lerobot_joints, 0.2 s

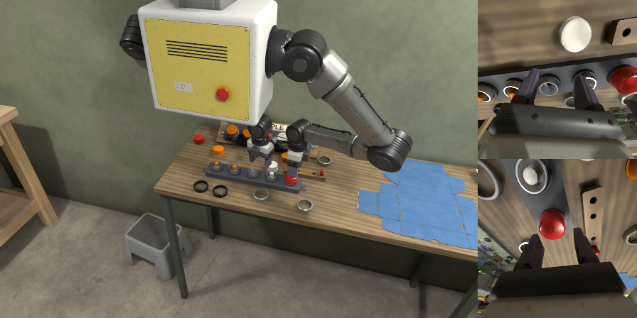R joints 6 50 -62 123 27 -80 -20, 228 -219 88, 0 0 -100, 100 -9 0, 53. L joints 38 7 -101 97 33 -84 83, 250 -76 74, 7 -2 -100, -28 -96 0, 61. Torso joints 595. Base. Camera -797 -351 914, 75 26 -61, 32 -95 -1
{"right_j1.pos": 5.6, "right_j2.pos": 49.6, "right_j3.pos": -61.6, "right_j4.pos": 123.3, "right_j5.pos": 26.8, "right_j6.pos": -80.4, "right_j7.pos": -20.0, "right_grip.pos": 56, "left_j1.pos": 38.4, "left_j2.pos": 6.6, "left_j3.pos": -100.6, "left_j4.pos": 97.2, "left_j5.pos": 32.8, "left_j6.pos": -83.6, "left_j7.pos": 82.8, "left_grip.pos": 64, "t1.pos": 595.5, "forward.pos": 0.0, "left.pos": 0.0, "turn_left.pos": 0.0}

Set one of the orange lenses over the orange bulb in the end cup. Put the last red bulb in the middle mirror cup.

{"right_j1.pos": 7.5, "right_j2.pos": 53.2, "right_j3.pos": -59.5, "right_j4.pos": 120.0, "right_j5.pos": 32.0, "right_j6.pos": -76.1, "right_j7.pos": -24.3, "right_grip.pos": 56, "left_j1.pos": 39.8, "left_j2.pos": 1.7, "left_j3.pos": -98.6, "left_j4.pos": 87.8, "left_j5.pos": 31.6, "left_j6.pos": -80.9, "left_j7.pos": 84.9, "left_grip.pos": 64, "t1.pos": 595.3, "forward.pos": 0.0, "left.pos": 0.1, "turn_left.pos": 0.0}
